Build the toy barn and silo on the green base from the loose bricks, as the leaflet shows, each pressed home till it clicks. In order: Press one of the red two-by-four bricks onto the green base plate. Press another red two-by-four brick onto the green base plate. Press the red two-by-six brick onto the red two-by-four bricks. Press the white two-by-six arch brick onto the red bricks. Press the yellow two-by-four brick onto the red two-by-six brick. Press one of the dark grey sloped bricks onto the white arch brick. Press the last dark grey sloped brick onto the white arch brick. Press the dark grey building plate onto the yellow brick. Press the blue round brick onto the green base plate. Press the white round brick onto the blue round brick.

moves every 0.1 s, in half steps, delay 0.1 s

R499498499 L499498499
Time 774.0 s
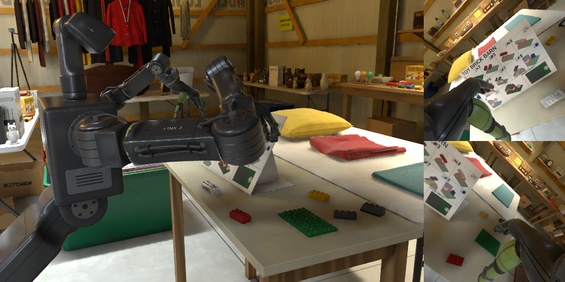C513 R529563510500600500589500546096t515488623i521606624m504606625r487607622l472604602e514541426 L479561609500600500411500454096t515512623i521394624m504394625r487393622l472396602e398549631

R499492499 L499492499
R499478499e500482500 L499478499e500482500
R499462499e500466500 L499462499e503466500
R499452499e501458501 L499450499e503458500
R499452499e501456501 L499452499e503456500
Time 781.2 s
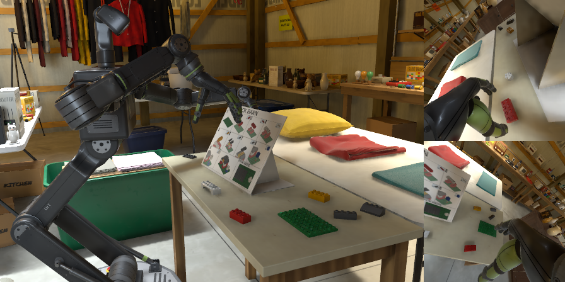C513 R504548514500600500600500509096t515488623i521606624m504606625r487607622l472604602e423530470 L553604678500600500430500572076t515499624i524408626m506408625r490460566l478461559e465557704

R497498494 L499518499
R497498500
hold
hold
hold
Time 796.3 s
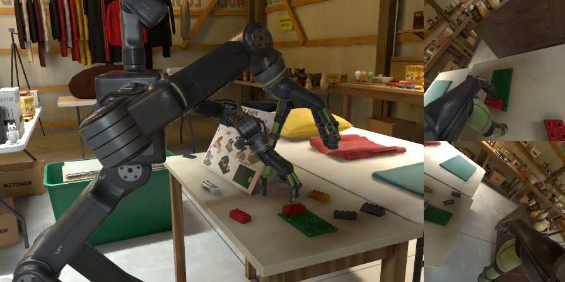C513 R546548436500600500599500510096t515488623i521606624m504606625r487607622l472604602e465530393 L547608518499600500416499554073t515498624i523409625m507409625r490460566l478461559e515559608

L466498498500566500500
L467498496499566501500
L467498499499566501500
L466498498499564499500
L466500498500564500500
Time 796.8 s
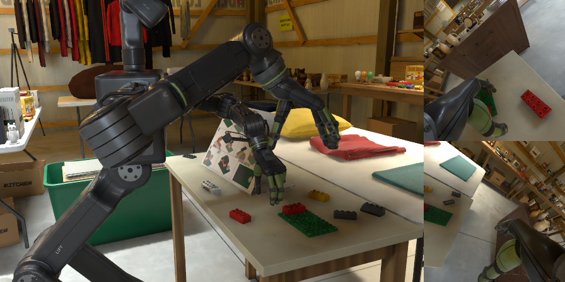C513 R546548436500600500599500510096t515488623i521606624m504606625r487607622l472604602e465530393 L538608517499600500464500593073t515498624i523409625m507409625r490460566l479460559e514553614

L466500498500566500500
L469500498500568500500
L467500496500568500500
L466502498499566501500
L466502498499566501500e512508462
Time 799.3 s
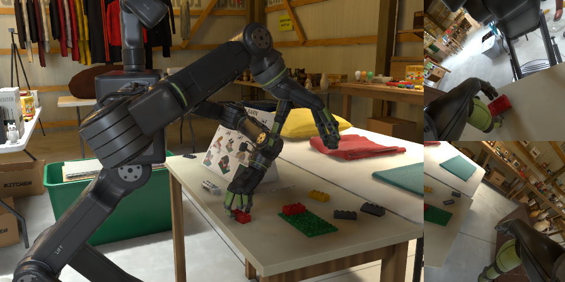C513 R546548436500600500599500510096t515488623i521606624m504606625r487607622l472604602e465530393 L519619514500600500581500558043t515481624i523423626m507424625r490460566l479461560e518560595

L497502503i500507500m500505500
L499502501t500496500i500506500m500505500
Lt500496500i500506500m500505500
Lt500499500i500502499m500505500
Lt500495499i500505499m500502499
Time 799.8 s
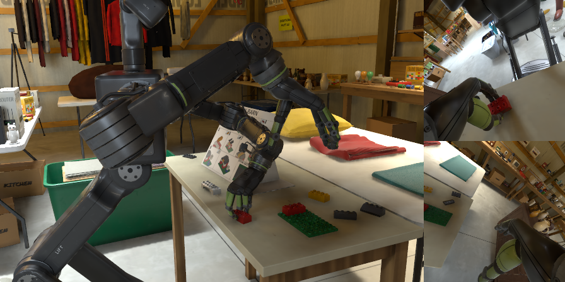C513 R546548436500600500599500510096t515488623i521606624m504606625r487607622l472604602e465530393 L519620514500600500581500558029t515476625i524433626m507432626r490460566l479461560e518561596

Lt502481495i499510497m499507497r500500498l500500498
L499496501t503469489i498516495m499513494r500500497l501500497
L499478501t504466487i498517494m499515494
L500458500499498499500i498518494r500500497l501499497
L514448497499486499500m499515494r500500497
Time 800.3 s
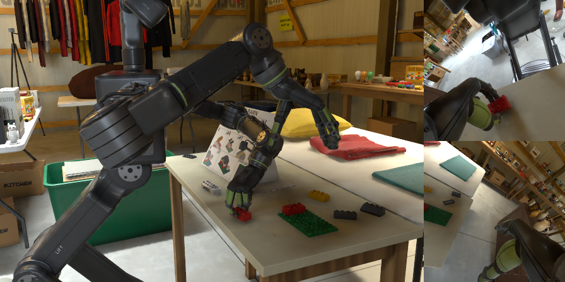C513 R546548436500600500599500510096t515488623i521606624m504606625r487607622l472604602e465530393 L519617514500600500581500558026t515474624i524434625m506433625r490460563l479461557e518560596

L532448495500472500500l500500498e509468508
L554460490500456500500r500500497l500500498e506472511
L568476487500442500500e502482513
L573488487500438500500r500499497l500499498e502488507
L576490487500438500500e503486503
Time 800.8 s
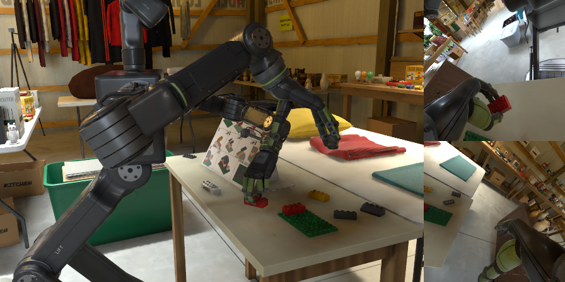C513 R546548436500600500599500510096t515488623i521606624m504606625r487607622l472604602e465530393 L533607512500600501554500584026t515474624i524434625m506433625r490460559l479460553e520553599

L575494486500438500500
L573498484499438499500r500499499l500499498
L573500484499438499500
L575504486500436497500
L575510486500436497500r499499499
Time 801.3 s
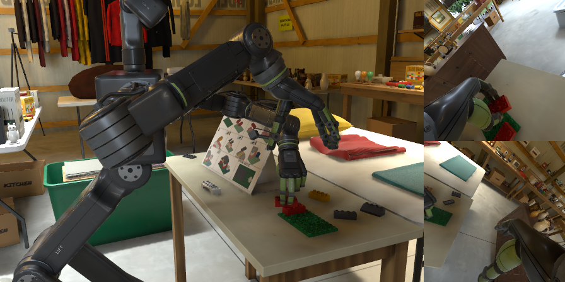C513 R546548436500600500599500510096t515488623i521606624m504606625r487607622l472604602e465530393 L554607507499600500497500600026t515474624i524434625m506433625r490459557l478459551e521550598

L569518486499442499500e509490467
L544528492499462499500
L516532498500484497500
L501522501501496499500
hold
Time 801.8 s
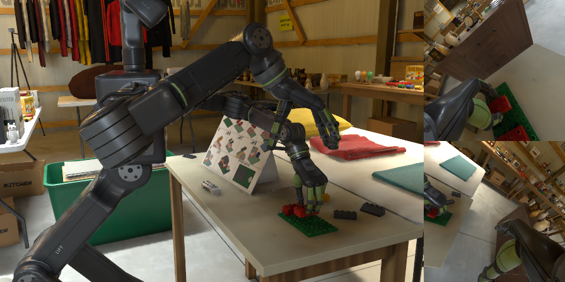C513 R546548436500600500599500510096t515488623i521606624m504606625r487607622l472604602e465530393 L566613505499600500462500593026t515474624i524434625m506433625r490458556l478458551e522550593

L497500500
hold
L496500502
L497506506499498501500
L499512507497494503500
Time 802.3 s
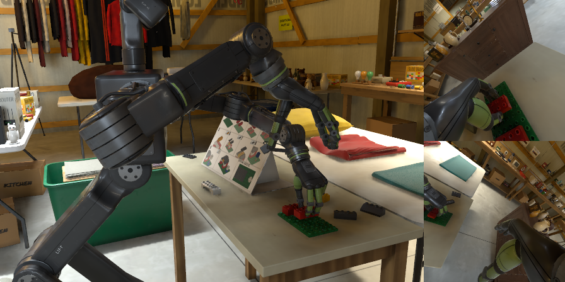C513 R546548436500600500599500510096t515488623i521606624m504606625r487607622l472604602e465530393 L566614505500600500462500593026t515474624i524434625m506433625r490458556l478458551e522551592

L500512506
L499510504
L497508503
L497506500
hold
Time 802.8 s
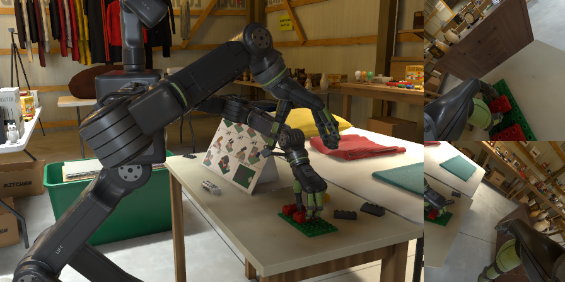C513 R546548436500600500599500510096t515488623i521606624m504606625r487607622l472604602e465530393 L566617506498600499460500592026t515474624i524434625m506433625r490458556l478458551e521553593

hold
L499502501
hold
L501502501
Li497519493m500515494r500499500
hold
L499500501
hold
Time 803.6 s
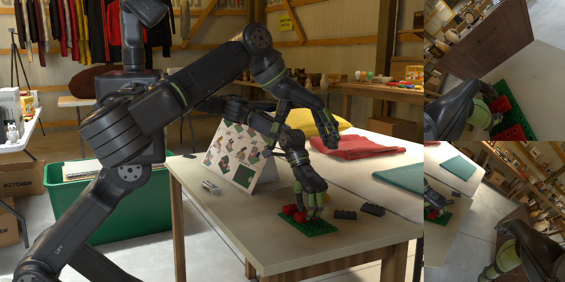C513 R546548436500600500599500510096t515488623i521606624m504606625r487607622l472604602e465530393 L566618505498600499460500592025t515474624i524434625m506433625r490457556l478458551e521553592

L499502501
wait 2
L499510501
L497520503
L497526503501500501500
L497532503i497517494m499513495
L499534504
L499534504
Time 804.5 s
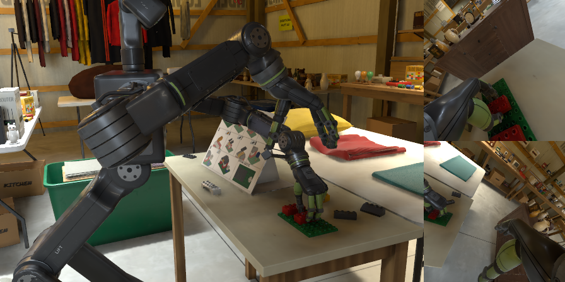C513 R546548436500600500599500510096t515488623i521606624m504606625r487607622l472604602e465530393 L567619505498600499460500592025t515475624i523435625m506434624r490457556l478458551e521554591

L497534506
hold
hold
L497516506t502482495i500508498m500507498
L497502506t500499500i500500501m500501500
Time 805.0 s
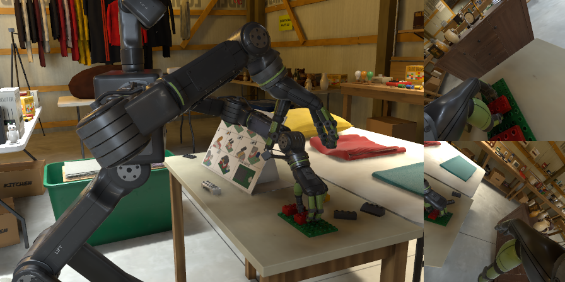C513 R545548436500600500599500510096t515488623i521606624m504606625r487607622l472604602e465530393 L566619505499600499460500592025t514476624i522435624m506435623r490457556l478458551e521555591

L499498504t500502500i500498500m500498500
L497498506t500504500i499496500m500496500
L497494506t500510500i500489500m500489501r500501502l500501501
L497488503t501522500i500476500m500476501r500502504l501502505e503488500
L497470500t501529500i501468501m500471502r500501503l500501504
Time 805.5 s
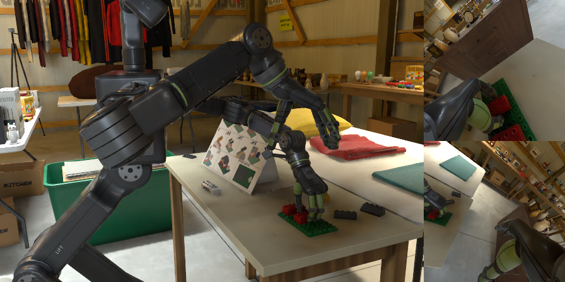C513 R546548436500600500599500510096t515488623i521606624m504606625r487607622l472604602e465530393 L566618506498600500460499592043t514484624i522426625m506426624r490458557l478459551e521554592

L497452500t501524499i501473499m500473500r500501506l501502504
L497430503t500514498l501501504
L497414506m500492499r500501505l501501504
L497408511500498500500r500500502e505446518
L496404516r500500502e502444521
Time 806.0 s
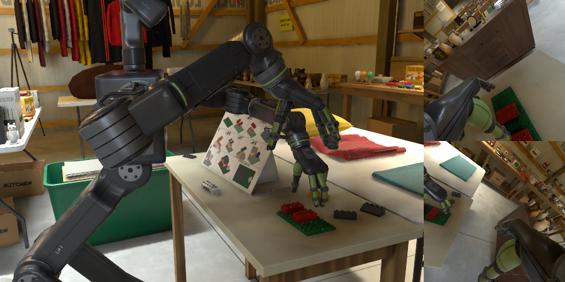C513 R546548436500600500599500510096t515488623i521606624m504606625r487607622l472604602e465530393 L566602506498600500460499591096t515512623i524395625m506394625r490460565l479461558e522546594

L493400521500496500500e499446524
L493398527500496500500e498446526
L492396537500494500500e492444531
L490396545500492500500e488442536
L487396557500492500500
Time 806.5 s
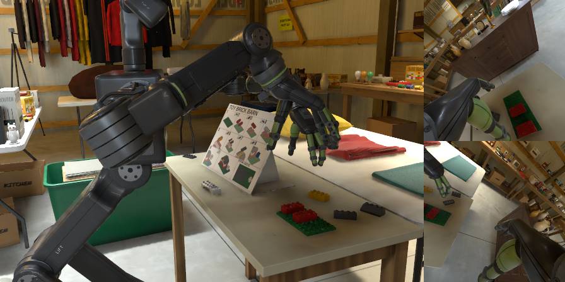C513 R546548436500600500599500510096t515488623i521606624m504606625r487607622l472604602e465530393 L565574514499600499455500589096t515512623i524395625m506394625r490460566l479461559e522530602

L486394567500490500500
L485398577500488500500
L483406584500488500500
L482414591500486500500e459460560
L482420597501484501500e453462560
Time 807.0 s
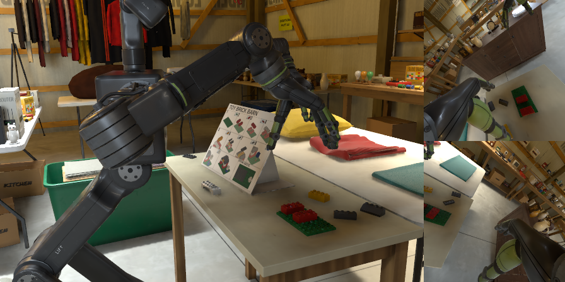C513 R546548436500600500599500510096t515488623i521606624m504606625r487607622l472604602e465530393 L562548533499600499446501584096t515512623i524395625m506394625r490460566l479461559e514518617

L481426604501484501500e449468559
L480436608501484501500
L480442614500482500500
L478450615500482500500
L478458618500482500500
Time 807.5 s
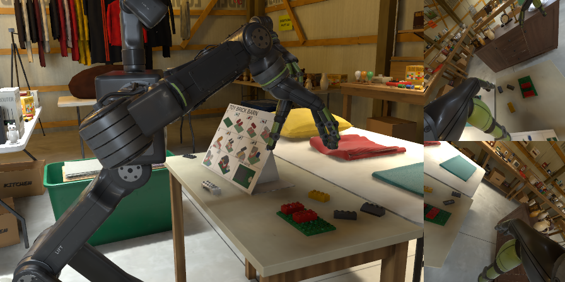C513 R546548436500600500599500510096t515488623i521606624m504606625r487607622l472604602e465531393 L557530562500600499433500574096t515512623i524395625m506394625r490460566l479461559e500511634

L478466621501482501500e437502551
L477474622501480501500e436502547
L476480624500480500500e437510542
L477486625500480500500e439516538
L477492625501480501500e441516532
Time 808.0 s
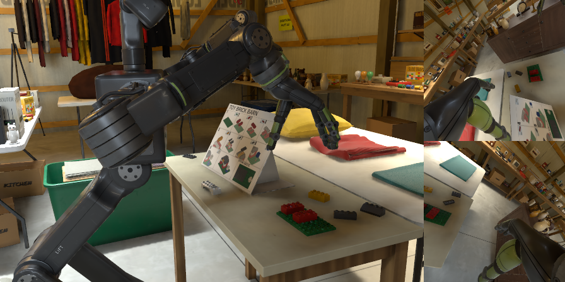C513 R546548436500600500599500510096t515488623i521606624m504606625r487607622l472604602e465530393 L551522596500600499420501560096t515512623i524395625m506394625r490460566l479461559e482512648

L479500624501480501500
L479506624500480500500
L479512624501480499500
L477520622503480500500
L477528622501480501500
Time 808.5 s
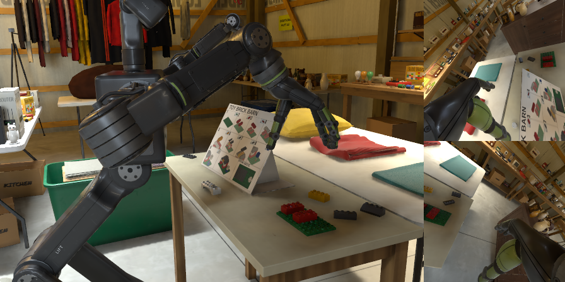C513 R546548436500600500599500510096t515488623i521606624m504606625r487607622l472604602e465531393 L545524630500600499410501544096t515512623i524395625m506394625r490460566l479461559e467519656

L480534616500482500500
L480542616501482499500
L481548612501482499500
L481556609501482501500
L482564605501482501500
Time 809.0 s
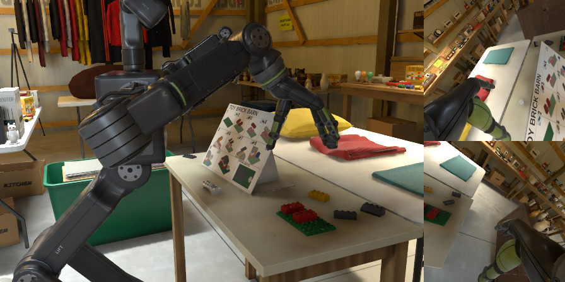C513 R546548436500600500599500510096t515488623i521606624m504606625r487607622l472604602e465531393 L540536662500600499404500528096t515512623i524395625m506394625r490460566l479461559e456525659

L482572599501484499500
L484578592501486499500
L486586587500486500500
L489592578503486500500
L487598571503486500500
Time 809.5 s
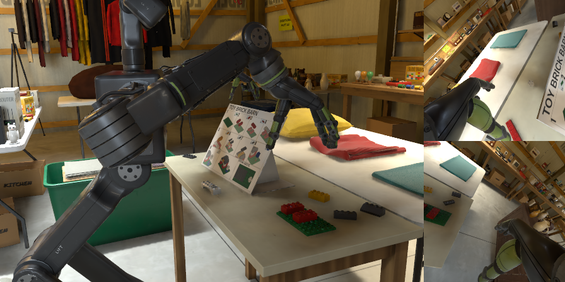C513 R546548436500600500599500510096t515488623i521606624m504606625r487607622l472604602e465531393 L535558688500600499401500514096t515512623i524395625m506394625r490460566l479461559e450530660

L489602561501490499500
L491602550501492499500e506508500
L495602540501492499500e511508500
Re497498500 L496600530e518512498
L495598523501496501500
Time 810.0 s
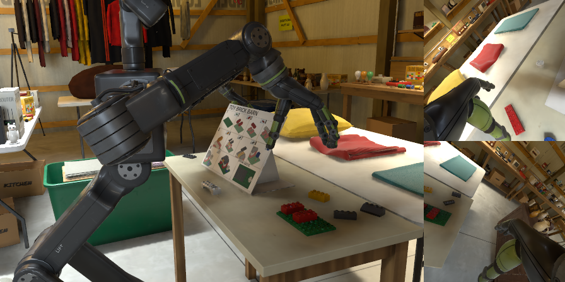C513 R546548436500600500599500510096t515488623i521606624m504606625r487607622l472604602e465530393 L533586702500600500400500505096t515512623i524395625m506393625r490460566l479461559e450533660

L497590514
L499588510501498499500
L500572506501498499500
L500552503
L500528500
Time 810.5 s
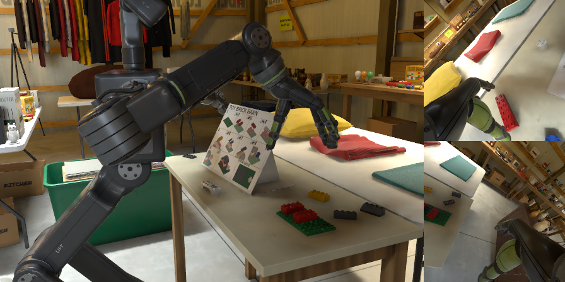C513 R546548436500600500599500510096t515488623i521606624m504606625r487607622l472604602e465530393 L532610706500600500400500503096t515512623i524395625m506394625r490460566l479461559e457540659

hold
hold
hold
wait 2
L500498497
L501496496
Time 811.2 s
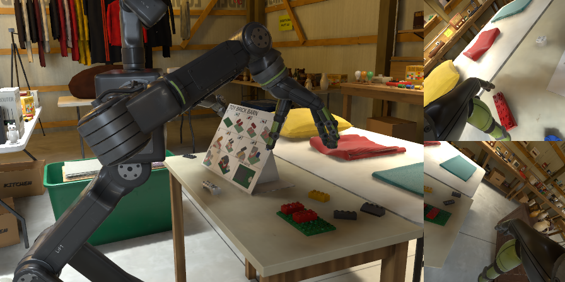C513 R546548436500600500599500510096t515488623i521606624m504606625r487607622l472604602e465530393 L532612706500600500400500503096t515512623i524395625m506394625r490460566l479461559e459541659

hold
hold
hold
L500504500
L501512501
L501522501
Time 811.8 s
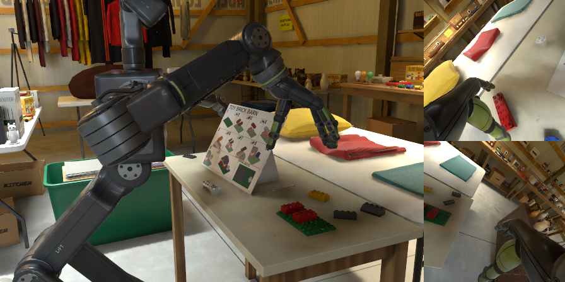C513 R546548436500600500599500510096t515488623i521606624m504606625r487607622l472604602e465530393 L532612706500600500400500503096t515512623i524395625m506394625r490460566l479461559e459541659

L500528500
L500526500
L499520499
hold
L499500499
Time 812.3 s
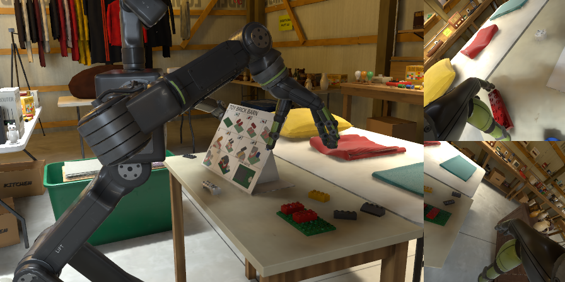C513 R546548436500600500599500510096t515488623i521606624m504606625r487607622l472604602e465530393 L533619706500600500400500503096t515512623i524395625m506393625r490460566l479461559e462545657

hold
hold
L500500500t500495501i500505500m500506500
L500502500
Lt500494501i500504500m500506500
Lt500497501i500496499m500506500
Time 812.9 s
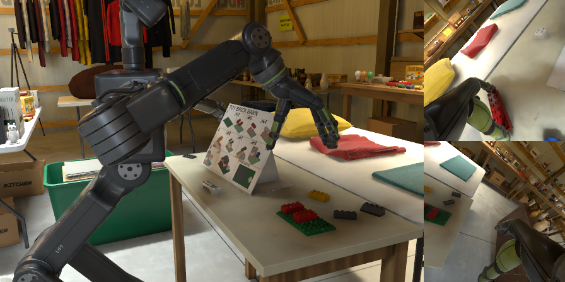C513 R546548436500600500599500510096t515488623i521606624m504606625r487607622l472604602e465530393 L533620706500600500400500503095t515510623i523400626m506399625r490460566l479461559e462546657

Lm500506500
L499496499t500496501m500501500
L501478499t500483503i500504501m500507501r500500499l500499499
L500456500t501469503i500512503m500514500r500500497l500499498
L499434499t501461500i499517503m500521499l501500497
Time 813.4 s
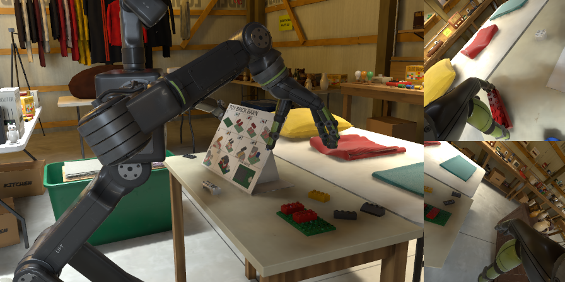C513 R546548436500600500599500510096t515488623i521606624m504606625r487607622l472604602e465530393 L533617706500600500400500503092t515506624i523399626m506400625r490460565l479461558e462545658

L498418496m500522499r500500497l501499497
L498406493t500464500i499517503m500523499r500500497
L500396492499502499500r500500497l500500498
L501388484499504499500i499516503r500500497l500500498
L502384477499506501500
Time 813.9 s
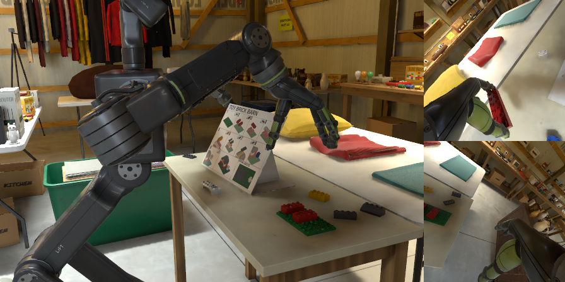C513 R546548436500600500599500510096t515488623i521606624m504606625r487607622l472604602e465530393 L533593705501600500400501504090t515505625i523400626m506400625r490460561l479460555e454536660

L502382469499508501500t501463500m500522499r500499497l500499498
L505384460500508500500
L506386450500512500500
L506392439500514500500r500499498l500499499
L508400425500518500500
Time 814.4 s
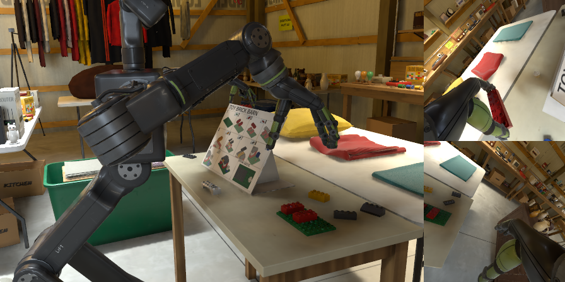C513 R546548436500600500599500510096t515488623i521606624m504606625r487607622l472604602e465530393 L534562694501600500401501513090t515505625i523400626m506400625r490459557l478459552e450531660

L510412415499520501500e508482497
L512424404499522501500e511482497
L513438394500524500500e514488500
L515456389500526500500e511490497
L513468391499526501500e516492498
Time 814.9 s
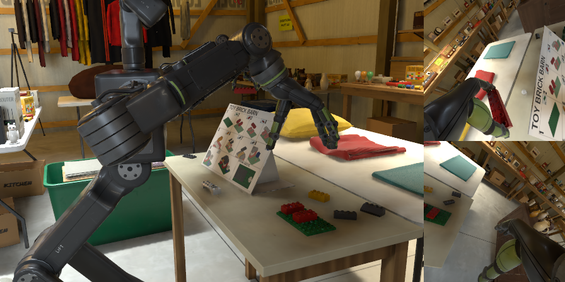C513 R546548436500600500599500510096t515488623i521606624m504606625r487607622l472604602e465530393 L537541669501600501405500532090t515505625i523400626m506400625r490458556l478458551e452527660

L509482412499522501500
L507494438499516501500
L504498467
L501500490499502499500
hold
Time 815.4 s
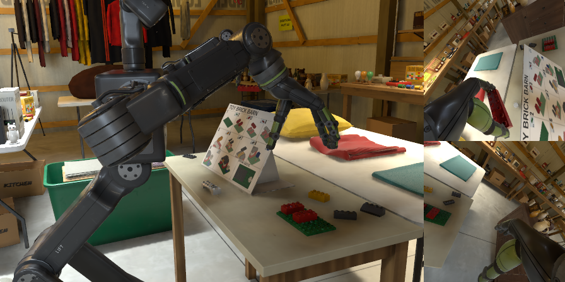C513 R546548436500600500599500510096t515488623i521606624m504606625r487607622l472604602e465530393 L539538651500600500411500545090t515505625i523400626m506400625r490458556l478458551e455526660

hold
hold
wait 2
L499500501t500464500r499499499
hold
hold
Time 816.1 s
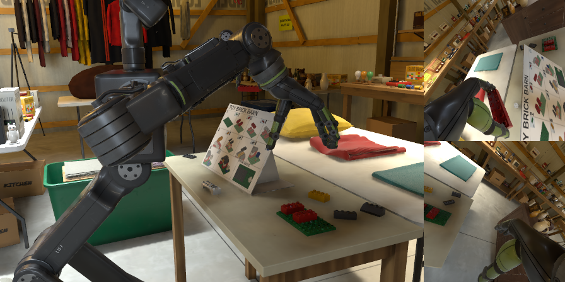C513 R546548436500600500599500510096t515488623i521606624m504606625r487607622l472604602e465530393 L539538652500600500411500546090t515505625i523400626m506400625r490458556l478458551e454526660

hold
B500497498
B502487491
B503474480
B504462471
B505452464
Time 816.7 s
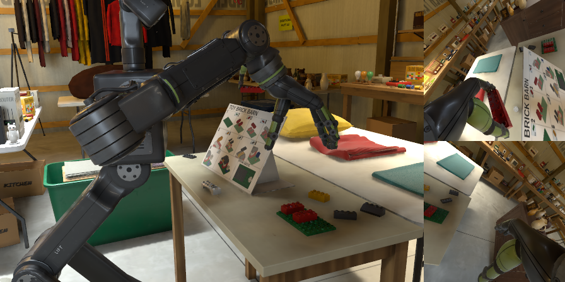C513 R544547430500600499600500508096t515488623i521606624m504606625r487607622l472604602e462530387 L544539645500600499412501548090t515505625i523400626m506400625r489457556l478458551e459526654

B506444459
B506441456
B506442457
B505446460
B505453465
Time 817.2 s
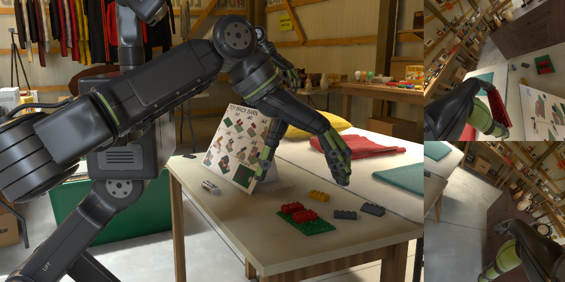C513 R534548384500600500600500492096t515488623i521606624m504606625r487607622l472604602e446530356 L566538597500600500421500561090t515505625i523400626m506400625r489457556l478458551e484526621

B504465473
B503477482
B501489492
hold
hold
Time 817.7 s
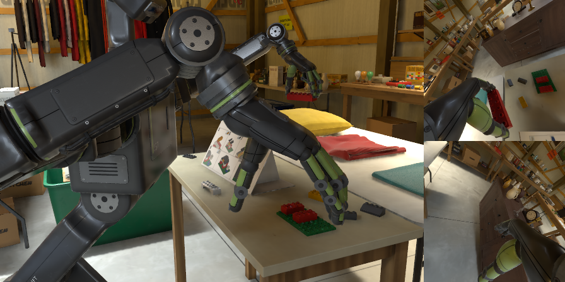C513 R524548359500600501599500483096t515488623i521606624m504606625r487607622l472604602e434530339 L575538568500600500426500568090t515505625i523400626m506400625r489457556l478458551e495526599

hold
hold
hold
hold
hold
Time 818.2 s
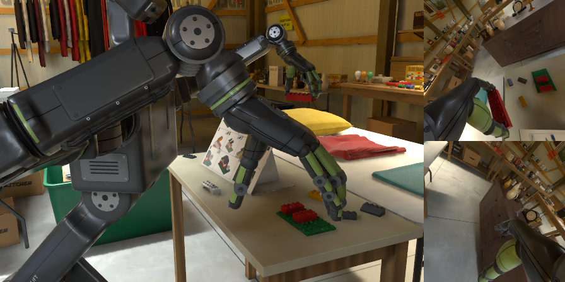C513 R524548360500600500599500484096t515488623i521606624m504606625r487607622l472604602e434530340 L575538569500600500426500568090t515505625i523400626m506400625r489457556l478458551e495526600

hold
L495502476500506500500
L490506446500512500500
L488516420500518500500
L487528404500522500500
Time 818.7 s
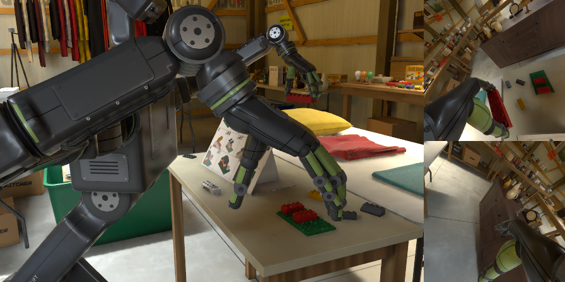C513 R524548360500600500599500484096t515488623i521606624m504606625r487607622l472604602e434530340 L574539564500600500429500571090t515505625i523400626m506400625r489457556l478458551e496526599

L487544401500524500500
L485558406500522500500
L487570413500520500500
L487578421500518500500
L489586428499518501500t501465501m500523499e515514493
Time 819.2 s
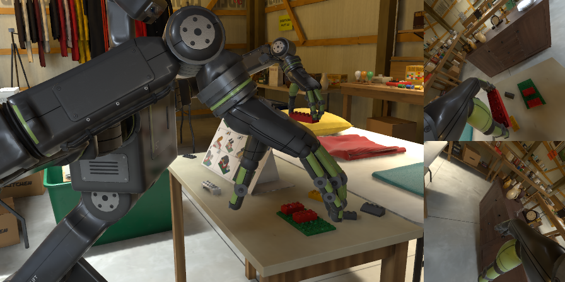C513 R524548360500600500599500484096t515488623i521606624m504606625r487607622l472604602e434530340 L571553538500600501445500584090t515505625i523400626m506400625r489457556l478458551e500529598

L490592435497516500500e517514491
L492598442499514499500e517516491
L492602451500512500500
L494604461500508500500
L494606469499506499500
